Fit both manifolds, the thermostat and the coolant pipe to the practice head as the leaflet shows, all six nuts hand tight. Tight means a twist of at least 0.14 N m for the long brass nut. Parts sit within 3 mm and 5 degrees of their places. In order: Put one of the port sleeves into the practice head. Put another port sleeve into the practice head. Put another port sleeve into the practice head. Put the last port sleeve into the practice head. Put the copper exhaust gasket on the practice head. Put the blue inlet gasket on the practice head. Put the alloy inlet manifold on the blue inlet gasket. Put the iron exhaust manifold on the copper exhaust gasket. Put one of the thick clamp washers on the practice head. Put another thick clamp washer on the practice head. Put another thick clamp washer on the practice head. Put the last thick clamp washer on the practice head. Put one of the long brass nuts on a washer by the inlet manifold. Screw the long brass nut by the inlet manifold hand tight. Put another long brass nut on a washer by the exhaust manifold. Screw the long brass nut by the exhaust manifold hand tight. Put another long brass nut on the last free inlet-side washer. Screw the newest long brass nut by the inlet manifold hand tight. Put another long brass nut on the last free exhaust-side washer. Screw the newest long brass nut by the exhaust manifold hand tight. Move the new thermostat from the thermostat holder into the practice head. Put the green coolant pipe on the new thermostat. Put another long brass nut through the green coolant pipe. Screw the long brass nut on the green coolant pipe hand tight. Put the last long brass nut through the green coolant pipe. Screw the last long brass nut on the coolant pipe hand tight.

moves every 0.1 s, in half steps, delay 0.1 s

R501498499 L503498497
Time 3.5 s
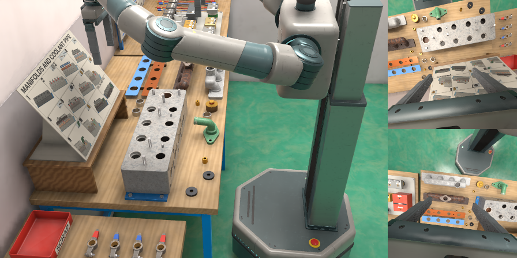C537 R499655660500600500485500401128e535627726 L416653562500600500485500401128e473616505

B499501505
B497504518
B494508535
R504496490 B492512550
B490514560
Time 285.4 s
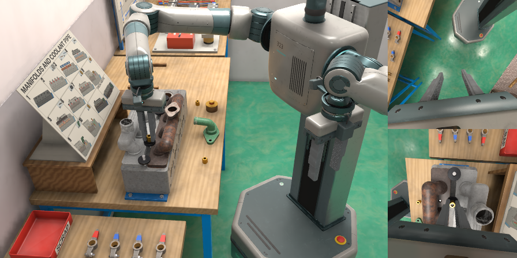C537 R453707512500600500405500531016e449636597 L570674430500600500589500546058e645631399

R500498503500650500500
R500498503500650500500
R500498503500652503500e503482494
R500498503501652501500
R500498503501652501500
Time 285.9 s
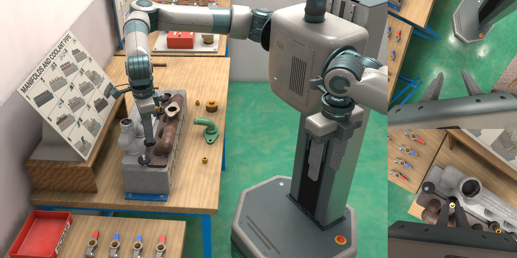C537 R453707512500600500482500598016e449634597 L570674430500600500589500546058e645631399

R500498503500652500500
R500498503500652500500e504482493
R500498503501650501500
R500498503501618501500
R500498503501572501500
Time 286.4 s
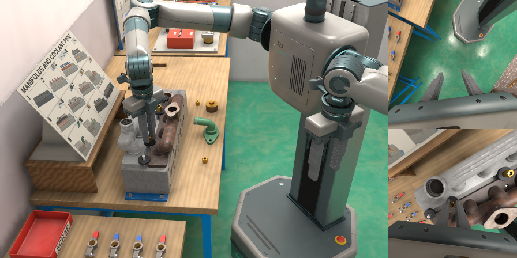C537 R453707512500600500577500563016e450630596 L570674430500600500589500546058e645631399

hold
hold
hold
hold
R500498503500500500515
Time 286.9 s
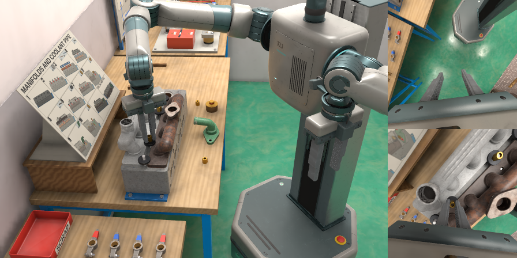C537 R453707512500600500589500545016e450629596 L570674430500600500589500546058e645631399

R500498503500500500512
hold
hold
R501500501500486500500
R501500501500442500500
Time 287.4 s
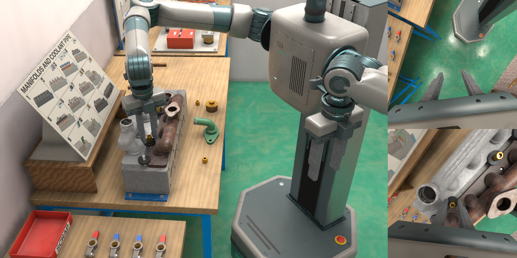C537 R452707512500600500589500545028e450629596 L570674430500600500589500546058e645631399

R501498501500398500500
R502498504500366500500
R500498503500354500500e497516500
R500500503500350500500
R500498503500348500500
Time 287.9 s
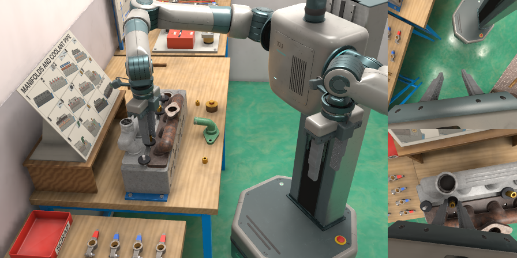C537 R453708512500600500532500595028e450632596 L570674430500600500589500546058e645631399

R502498504500348500500
R502498504500348500500
R501498501499348499500e499512499
R501498501501348499500
R501498501501348499500
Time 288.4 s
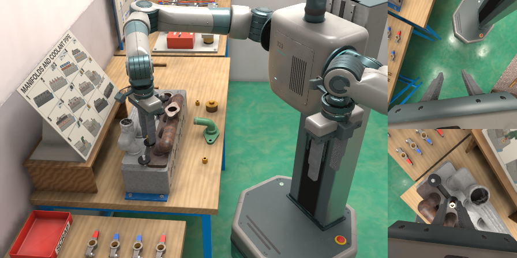C537 R453707512500600500431500573028e449635597 L570674430500600500589500546058e645631399

R500498503500348500500
R500500503499350499500
R500500503500350500500
R500498503500348500500e499510499
R501498501500348500500
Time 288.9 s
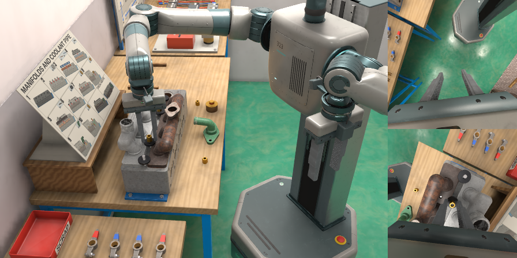C537 R452708512500600500403500474028e449638597 L570674430500600500589500546058e645631399

R501498501501348499500
R503500503501348499500
R500498503500348500500
R500498503500348500500e500508494
R500498503500348500500
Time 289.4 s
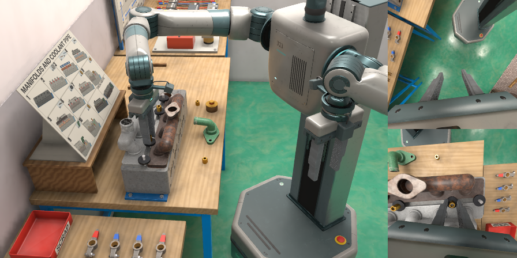C537 R453707511500600500478500403028e449640596 L570674430500600500589500546058e645631399

R502498504500348500500
R501498501500348500500
R500500503500348500500
R501500501500348500500e500508494
R500498503500364500472
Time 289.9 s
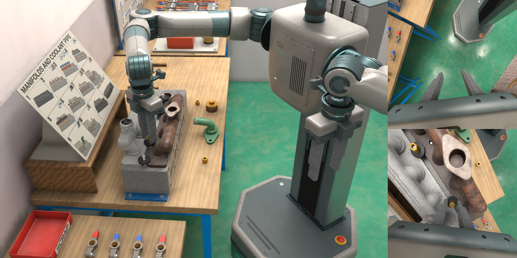C537 R453708511500600500576500435028e448642597 L570674430500600500589500546058e645631399

R500498503500406500500
hold
hold
R500498503501510501500
R500498503500556500500
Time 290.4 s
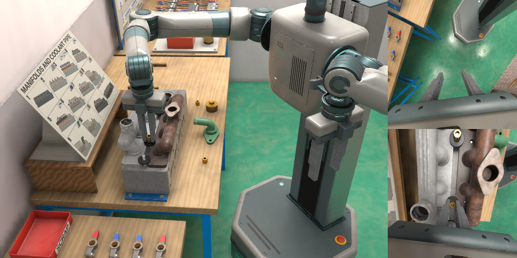C537 R453708511500600500598500480017e448643597 L570674430500600500589500546058e645631399

R500498503500602500500
R500498503500632500500e501490496
R500498503500646500500
R502498504500650500500
R502498504500652500500
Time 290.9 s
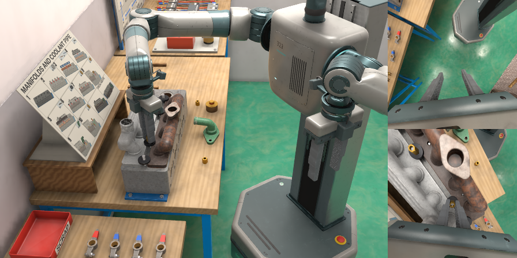C537 R452708511500600500557500418017e449641597 L570674430500600500589500546058e645631399

R503498503500652500500
R501498501500652500500
R501498501500652500500e501488496
R501498501500652500500
R501498501500652500500
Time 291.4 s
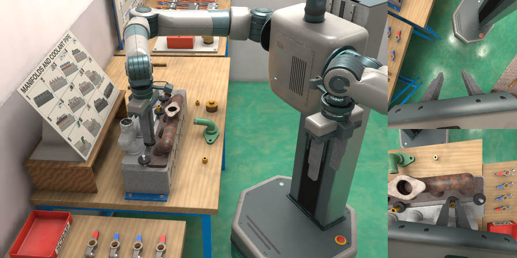C537 R452708512500600500454500411017e449640597 L569674430500600500589500546058e645631399

R501498501501652501500
R501498501501652501500
R501498501500652500500e503484494
R501498501499652501500
R501498501499652501500
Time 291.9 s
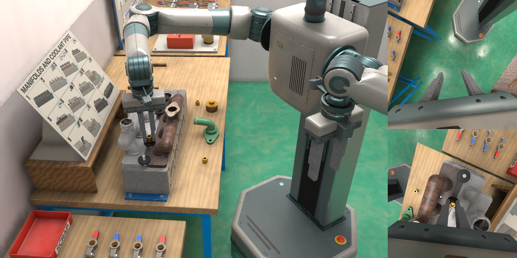C537 R453708512500600500400500499017e449638597 L570674430500600500589500546058e645631399

R501498501499652501500
R501498501499650501500
R501498501500650503500
R499498501500652503500e503484494
R499498501500652503500
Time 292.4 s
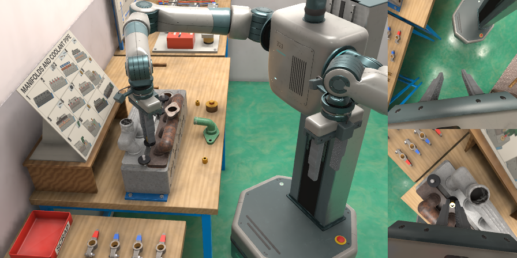C537 R453708512500600500451500587017e449635597 L570674430500600500589500546058e645631399

R500498503500652503500
R500498503500652503500
R500498503500652500500
R500498503500652500500e504480496
R500498503500638500500
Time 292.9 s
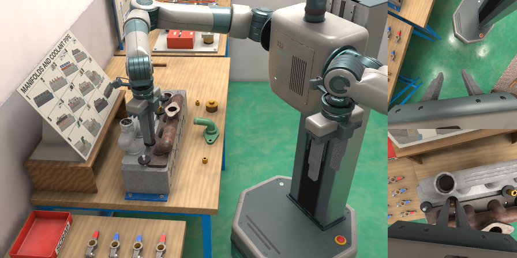C537 R453708511500600500554500584017e450632596 L570674430500600500589500546058e645631399

R500498503500594500500
R500498503500550500500
hold
hold
hold
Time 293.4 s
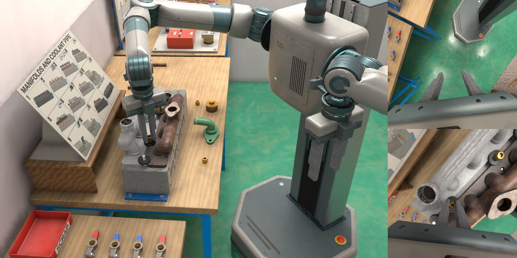C537 R453708511500600500589500546017e450629596 L570674430500600500589500546058e645631399

R500498503500500500515
R500498503500500500511
R500498503500498500500
R501498501500466500500
R501498501500420500500
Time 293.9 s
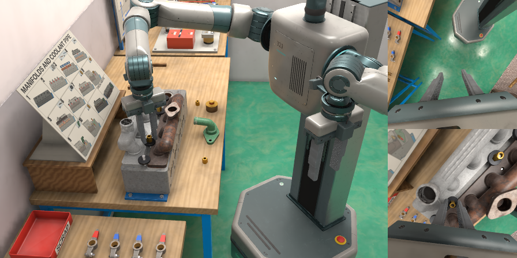C537 R452708512500600500589500546028e450629596 L569674430500600500589500546058e645631399

R503498503500382500500
R502498504500364500500
R500498503500356500500
R500498503500354500500e497516500
R500500503500352500500
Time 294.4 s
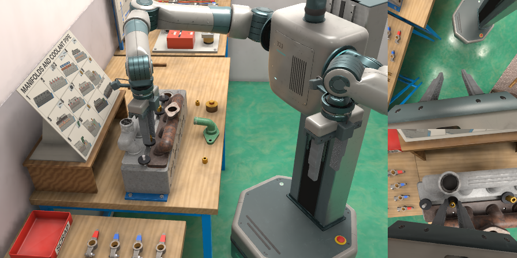C537 R453708511500600500524500597028e450632596 L570674430500600500589500546058e645631399

R500500503500352500500
R500498503500352500500
R500498503500352500500e499512499
R502498504500352500500
R501498501499352499500
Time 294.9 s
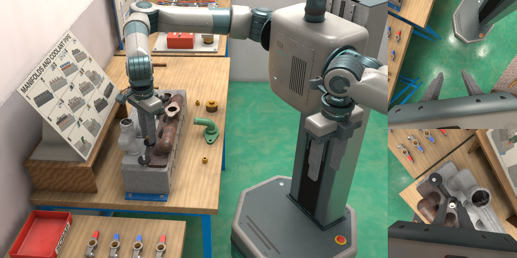C537 R452708512500600500428499569028e449635596 L570674430500600500589500546058e645631399

R501498501500352497500
R501500501501354499500
R500500503500354500500e500506494
R501498501500352500500
R500498503500352500500
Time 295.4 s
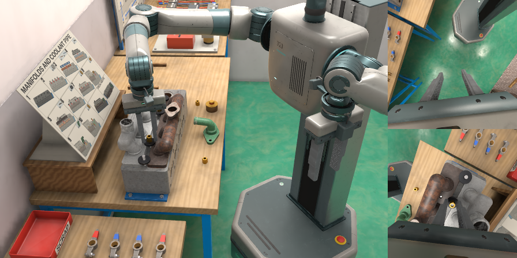C537 R453708511500600500404500472028e449638596 L570674430500600500589500546058e645631399

R500498503500352500500
R500500503500352500500
R502498504500352500500
R503498503501352499500
R503498503501352499500e500504497
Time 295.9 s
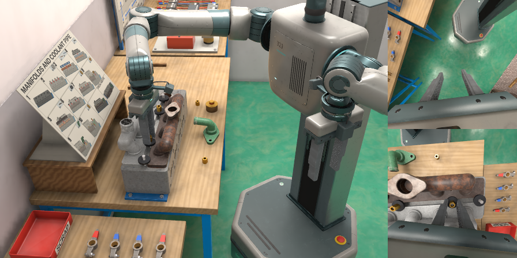C537 R452708512500600500477500403028e449640597 L569674430500600500589500546058e645631399

R501500501501354499500
R500498503500354500500
R500498503500352500500
R500498503500354500472
R500498503500386500500
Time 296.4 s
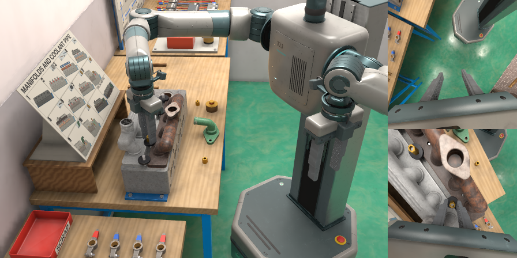C537 R453708512500600500573500432028e449641597 L570674430500600500589500546058e645631399

R500498503500432500500
R501498501500470500500
R500498503500492500500
R501498501500532500500
R500498503500580500500
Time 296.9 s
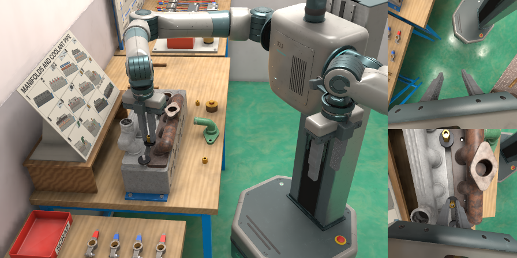C537 R453708512500600500594500465017e448643597 L570674430500600500589500546058e645631399

R500498503500620500500e501488496
R500498503500640500500
R500498503499648501500
R500498503499650501500
R500498503499652501500
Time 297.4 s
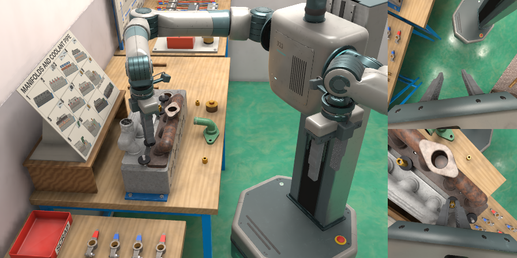C537 R453708512500600500534500406017e449641597 L570674430500600500589500546058e645631399

R500498503499652501500
R501498501500652500500e501490496
R501498501500650500500
R500498503500650500500
R500498503500652500500
